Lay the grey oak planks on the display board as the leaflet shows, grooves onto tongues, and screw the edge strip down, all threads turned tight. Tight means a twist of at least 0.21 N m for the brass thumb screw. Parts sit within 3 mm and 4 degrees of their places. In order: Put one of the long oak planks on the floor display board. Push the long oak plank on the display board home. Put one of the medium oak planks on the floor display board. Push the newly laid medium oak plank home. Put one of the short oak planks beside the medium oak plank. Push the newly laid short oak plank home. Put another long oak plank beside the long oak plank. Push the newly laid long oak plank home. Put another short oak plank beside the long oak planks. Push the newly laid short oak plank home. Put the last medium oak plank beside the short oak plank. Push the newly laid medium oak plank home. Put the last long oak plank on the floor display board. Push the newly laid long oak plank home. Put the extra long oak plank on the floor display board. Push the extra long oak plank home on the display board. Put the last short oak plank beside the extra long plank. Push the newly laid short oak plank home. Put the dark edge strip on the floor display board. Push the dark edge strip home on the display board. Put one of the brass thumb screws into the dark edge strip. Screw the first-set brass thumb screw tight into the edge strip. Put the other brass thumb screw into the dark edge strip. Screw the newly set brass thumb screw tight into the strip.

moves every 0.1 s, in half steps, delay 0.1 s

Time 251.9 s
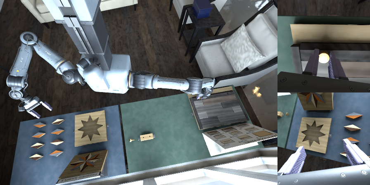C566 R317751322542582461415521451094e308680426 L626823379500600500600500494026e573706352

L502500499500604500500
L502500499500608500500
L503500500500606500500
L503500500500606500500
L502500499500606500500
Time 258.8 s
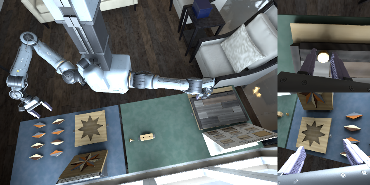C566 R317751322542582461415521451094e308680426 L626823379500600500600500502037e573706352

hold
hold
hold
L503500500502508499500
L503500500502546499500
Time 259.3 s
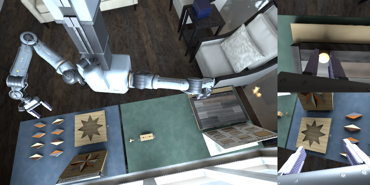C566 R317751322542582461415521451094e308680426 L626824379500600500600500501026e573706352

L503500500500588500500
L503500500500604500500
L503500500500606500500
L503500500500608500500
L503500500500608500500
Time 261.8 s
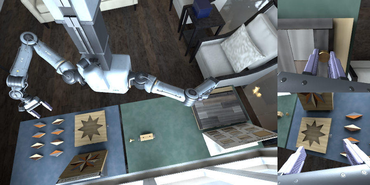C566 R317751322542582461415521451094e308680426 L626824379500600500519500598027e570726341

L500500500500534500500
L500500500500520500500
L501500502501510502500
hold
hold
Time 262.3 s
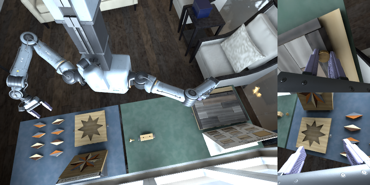C566 R317751322542582461415521451094e308680426 L626824379499600500540500592026e571726341

L500500500500502497520
hold
hold
hold
hold
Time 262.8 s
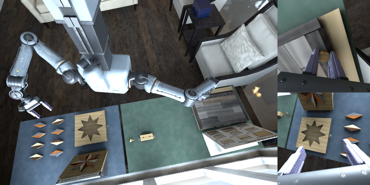C566 R317751322542582461415521451094e308680426 L626824379500600500540500592028e570726340

hold
L500496500
L500474500
L497450497501498502506e495482485
L481438487500488503500e492464472
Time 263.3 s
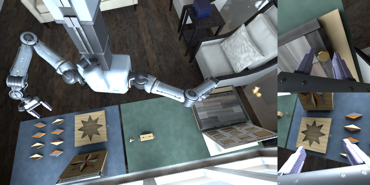C566 R317751323542582461415521451094e308681426 L626820379500600500540500592052e570725338

L462440480500478506500e484446463
L448468470498470507500e480444462
L443496467495466507500e481450469
L440508467494464505500e483458477
L442510466493464504500e481466474
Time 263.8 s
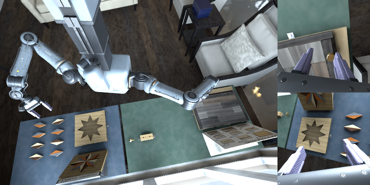C566 R317751322542582461415521451094e308680426 L614810372496600497516503599052e565711329

L443508464493466501500
L445508463492466499500
L446508464490466495500
L447508466494466492500
L449508468497466490500e461490454
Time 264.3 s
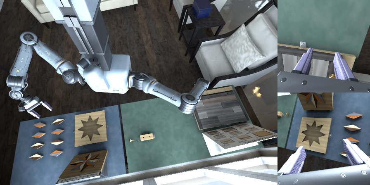C566 R317751323542582461415521451094e308680426 L599813362501599488482511598052e557705320

L450508469498466488500e457492453
L451508471501466489500
L451508471505466488500
L453506472508468488500
L452506475509468489500
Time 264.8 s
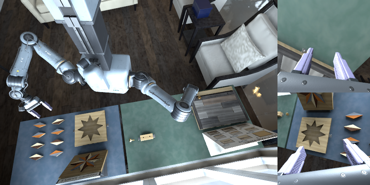C566 R317751323542582461415521451094e308680426 L585815353516598492453514587052e542702306

L451506476513468491500
L451508476517468496500
L449508478517468499500
L452506478517470501500
L459504483514474504500
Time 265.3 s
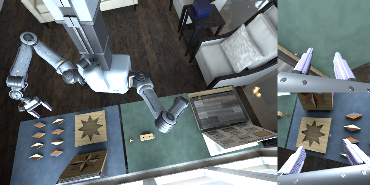C566 R317751322542582461415521451094e308680426 L571817346520597511429507570052e518702293

L470504486511480504500
L484502493507488502500
hold
hold
hold
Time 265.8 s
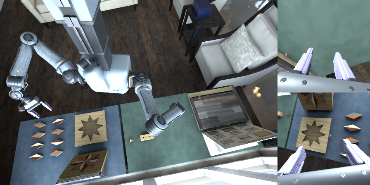C566 R317751323542582461415521451094e308680426 L565817344517596521421500561052e512701291

B499498495
B497494481
B494488463
B492484450
B492484448
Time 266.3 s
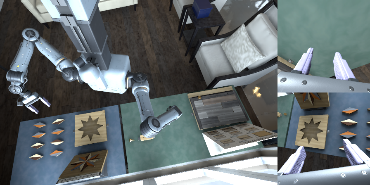C566 R307751337538582457411521460094e308680441 L556817333518597519427500569052e498701286

B493486455
B496491471
B498496487
B499496486
B498491470
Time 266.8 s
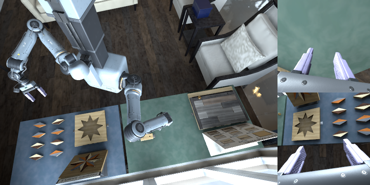C566 R298751354533582453407521470094e310680457 L545817322521596517436501576052e481701282

B496485454
B495482447
B496483451
B497488464
B498494482
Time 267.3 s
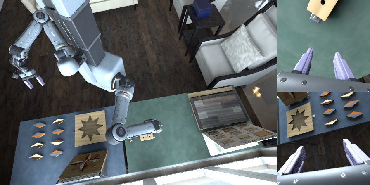C566 R285751381524582448403520487094e316681480 L523818308523596513450500586052e454701278

B499496488
B500492477
B500486460
B499482450
B498482449
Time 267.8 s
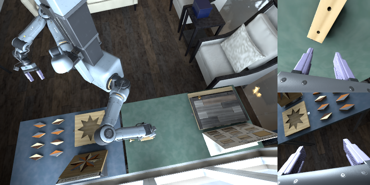C566 R279751399518582445402520498094e321680494 L507817298524597510460500592052e435701278

B499485459
B500492476
B500496488
B501494482
B502488465
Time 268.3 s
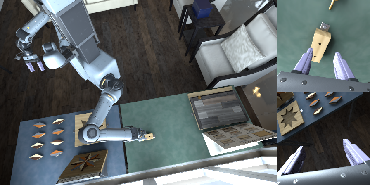C566 R277751416513582444403521508094e327680506 L493817291526596507470501595052e418701279

B502484451
B502482448
B502484455
B502489469
hold
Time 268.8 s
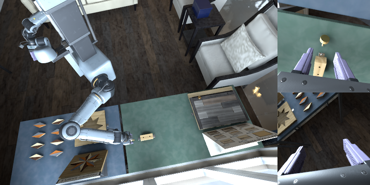C566 R273751443503582442405520525094e339681523 L465818284526596503486500599052e390701283

hold
hold
hold
hold
hold
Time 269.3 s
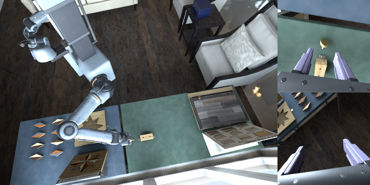C566 R273751442503582443405521525094e338680523 L465817284526596503486500599052e390701283

hold
L500524500500504500492
L500548498500508500500
L500554498500506500500
L500550500500504500500
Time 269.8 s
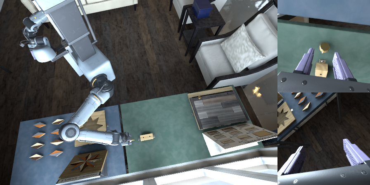C566 R273751442503582443405521525094e338680523 L465826283526596502490500600044e390709281

L500540500
L498528498
L498514500
L500504500
hold
